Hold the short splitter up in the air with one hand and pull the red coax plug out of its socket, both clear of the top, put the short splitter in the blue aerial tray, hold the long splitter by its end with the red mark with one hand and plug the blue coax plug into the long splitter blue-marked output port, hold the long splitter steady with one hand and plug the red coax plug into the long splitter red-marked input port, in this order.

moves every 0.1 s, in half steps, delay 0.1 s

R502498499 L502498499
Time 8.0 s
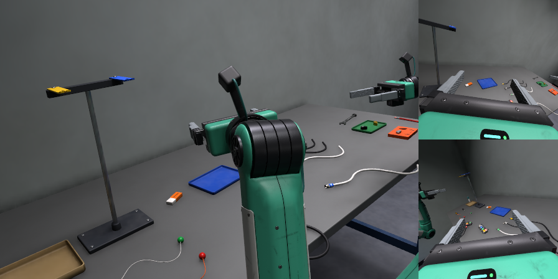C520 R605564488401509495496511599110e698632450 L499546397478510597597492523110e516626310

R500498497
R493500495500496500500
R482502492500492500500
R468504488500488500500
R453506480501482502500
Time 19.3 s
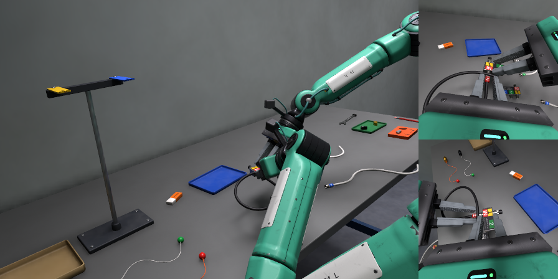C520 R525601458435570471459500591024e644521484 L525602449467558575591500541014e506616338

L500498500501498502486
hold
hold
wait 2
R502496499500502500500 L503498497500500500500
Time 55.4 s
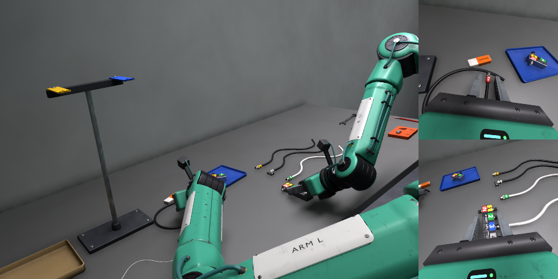C520 R551624465451553569581500558041e628534478 L470626461468557575592500539028e488590327

hold
hold
hold
hold
L504490499
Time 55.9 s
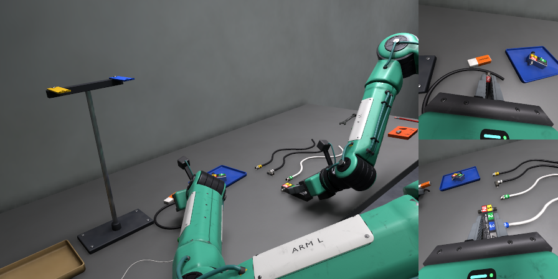C520 R551624465451553569581500558027e627534478 L470626461468557576592500539010e488590327

R503498500 L506478500
L508454501
R503496500 L513438499
L517432498498502501500
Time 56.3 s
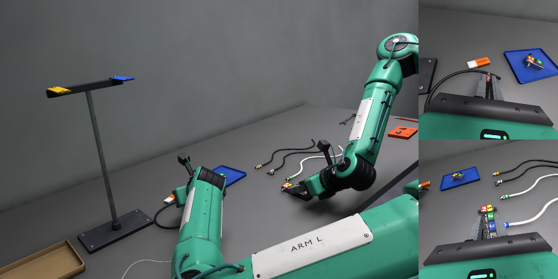C520 R551624465451553569581500558027e627534478 L471621462468557575592499539010e487588327

R503494500 L523436499498506501500
L528448499500514500500
R503494500 L537466500500522500500
R502494499 L545480500501528502500
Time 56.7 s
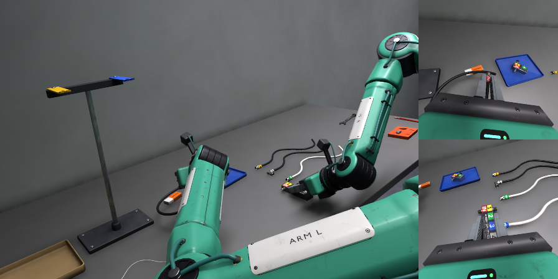C520 R551624465451553569581500558027e628534478 L475609461472558577594500535010e485583326

R502494499 L551494501500534500500e493480492
L554498501500536500500e493478495
R503496500 L554496501500538500500
R503496500 L555498499500538500500
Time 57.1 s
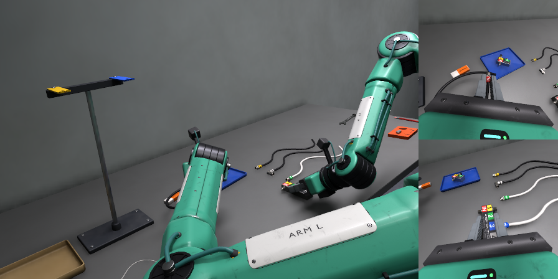C520 R551623465451553569581500558027e628533478 L485607462490558581599500512010e484579324

L554496501502536499500
L554496501502536499500
L555498499500536500500
L555498499500536500500
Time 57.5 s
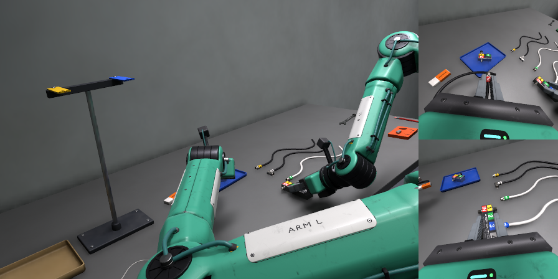C520 R551623465451553569581500558027e628533479 L496606462513557581599500485010e483577324

L555498499500538500500
L552496499500538500500
L552496499501536502500
L555498499501536502500
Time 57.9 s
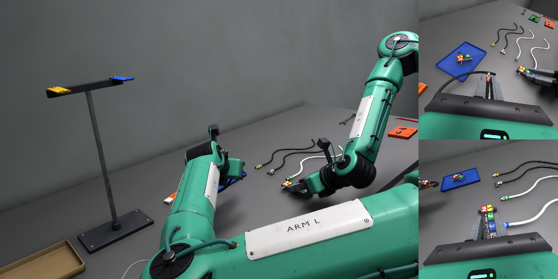C520 R551623465451553569581500558027e628533478 L507607462535557574591499458010e484579328

L555498499500536500500
L554496498500536500500
L554498498500536500500
L552504499500534500500
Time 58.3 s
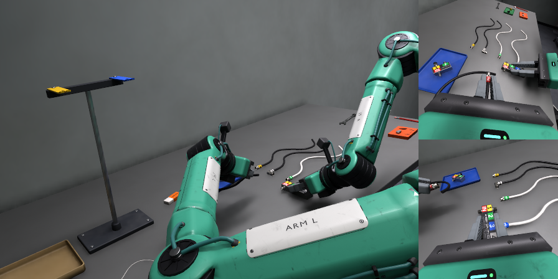C520 R551623466451553569581500558027e628533478 L518606462553557563576500435010e486582335

L548512500500530500500
L544528499500522500500e511514530
L538542498500514500500
L534552499
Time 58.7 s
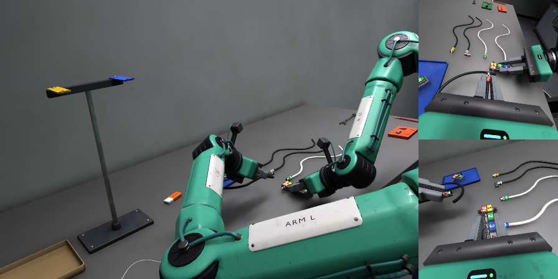C520 R551623466451553569581500558027e628533478 L528610462566557550560500420010e488585342

L531554502
L528546505
L524530509
L518514508
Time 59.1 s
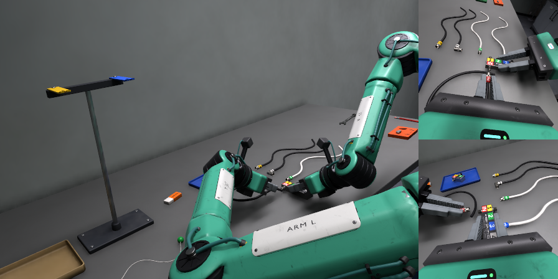C520 R551623465451553569581500558027e628533478 L535622463567557548558500419010e491591344

L512504505
L507498502
hold
hold
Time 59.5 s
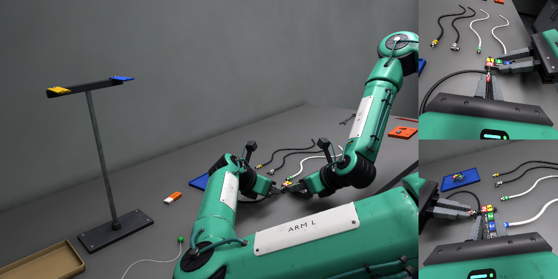C520 R551623466451553569581500558027e628533478 L537623464567557548558500419010e491592345

hold
L500498497500500503500
L498500494498500504500
L500500497
L504498502
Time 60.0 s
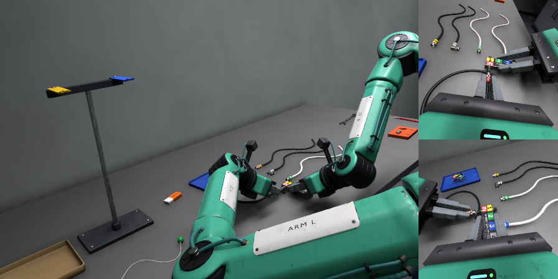C520 R551623465451553569581500558027e628533478 L537623463566558548558500419010e491591345

L508498503
L507498502
L506498500
hold
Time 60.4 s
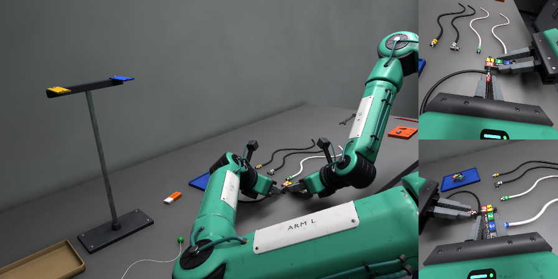C520 R551623466451553569581500558027e628533478 L537624464566558547558500419010e491591345

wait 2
L503498500
L504498502500498500500
L505498503
L507498502
R502496499 L507498502
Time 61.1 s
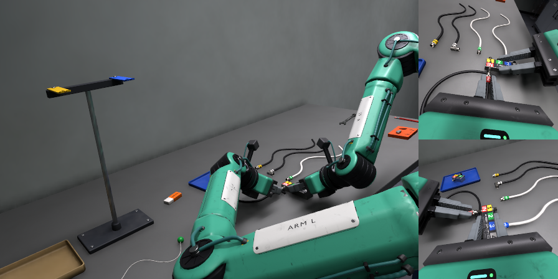C520 R551623465451553569581500558027e628533478 L538624465566558548559500419010e491591346

R500496497 L507498502
R499498496500496500500 L508498503
R498498494500494503500 L511498504
R496496493500492503500 L512498505502500499500
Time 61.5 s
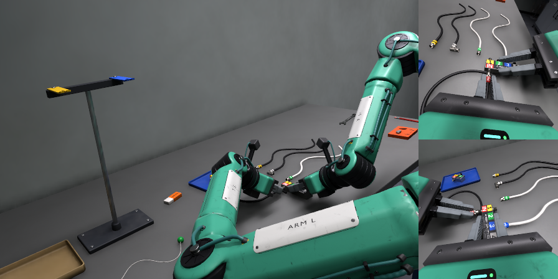C520 R551623466450553569581500559027e628533478 L539624465566558548559500419010e491591346

R494496490498492501500 L515498505
R492496488497492503500 L515498505
R492496488498492504500 L517498507
R492496488498490504500 L521498508502502496500
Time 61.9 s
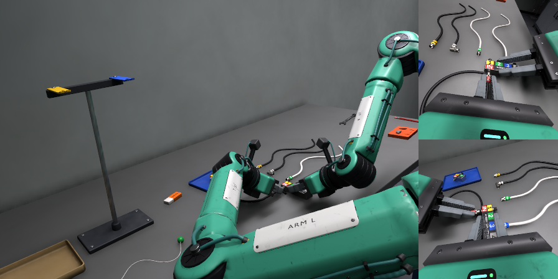C520 R551623465450553568580500560027e628533479 L539624465565558548559500419010e491591346

R491496487 L521500508
L519500510
hold
L519498507
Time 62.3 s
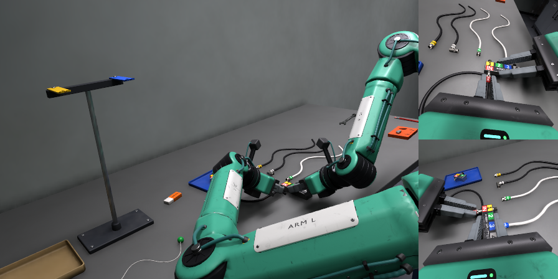C520 R551623465449553568580500560027e628533479 L540624466566558548559499419010e492592347

hold
hold
R496496493498496504500 L513498502502500499500
R500496497498500501500 L507498499
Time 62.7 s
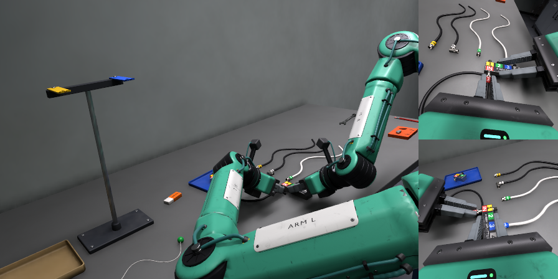C520 R551623465449553568580500560027e628533479 L540624466566558548559500419010e492592347

R506496500500502500500 L503498497500500500500
R507496505500506500500 L500498497
R508498506 L499500498
hold
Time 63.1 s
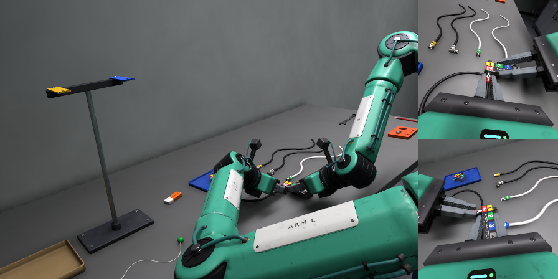C520 R551623465450554568581500559027e628533479 L540623466566558548559500419010e492592347

hold
L496498495500500503500
hold
R504498502503502500500 L500500497
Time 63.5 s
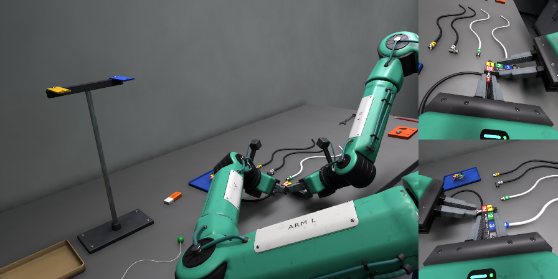C520 R551623465450554568581500559027e628533479 L540624466566557548559500419010e492592347

R503498500501500502500 L502500499498500501510
R502496499 L502498499500500500509
L503496500500500500500
R502500499 L504498499
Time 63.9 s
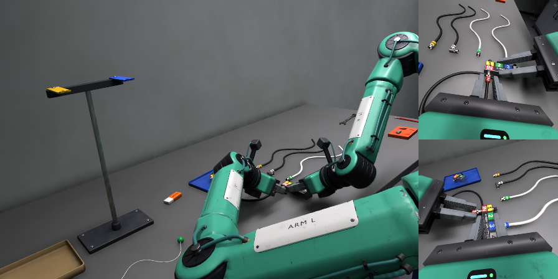C520 R551623465450553568581501559027e628533479 L540624466566558548559500419020e492592347

R503502500 L502498499
R503502500e499498498 L498498494
R503502500500500500510 L495498494
L496498495
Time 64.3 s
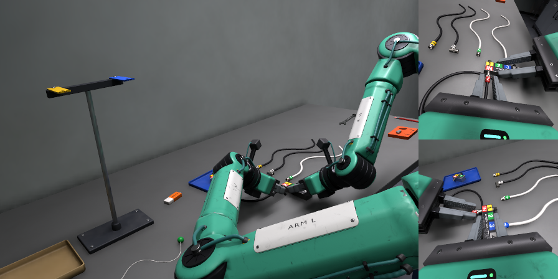C520 R551623465450553568581501559027e628533478 L539624466566558548559500419019e492592346

hold
hold
L502498499
R503494497 L499496496
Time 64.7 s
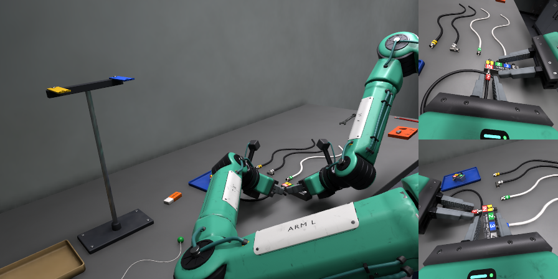C520 R551624465450553568581500559037e628533478 L539624465566558548559500419019e491592346

R503486497 L496492493
R503472497 L498478494
R505460496500500500503 L497460497500500500521
R511446491 L493444492
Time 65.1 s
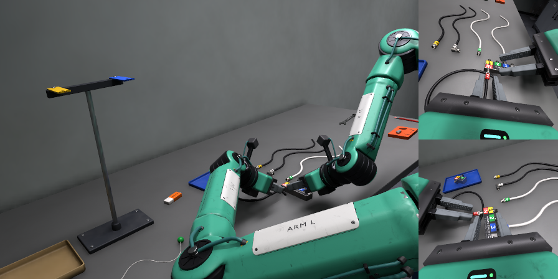C520 R551620465450553568581500559039e628531478 L537621464566558548559500419020e491591345

R517434483 L485434486
R522428473 L477426480e484462488
R525428468 L473426476
R523432469 L472432477
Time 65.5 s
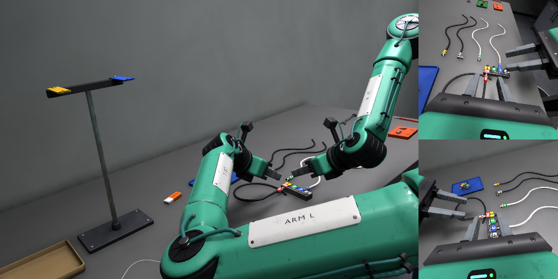C520 R554606461450553568581500559040e632522478 L533606461566558548559500419040e488585343

R520444474 L476444481
R514462482e509470492 L485462486
R509478489 L493476492
R506488495 L499488496
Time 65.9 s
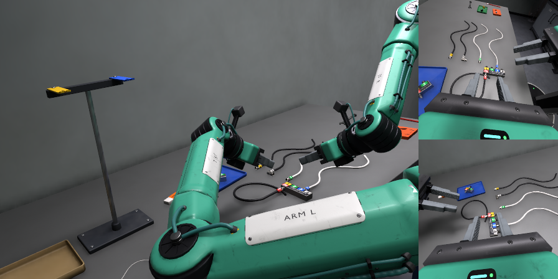C520 R558595456450553568581500559040e635512476 L528596457566558548559500419040e485579339

hold
hold
hold
hold
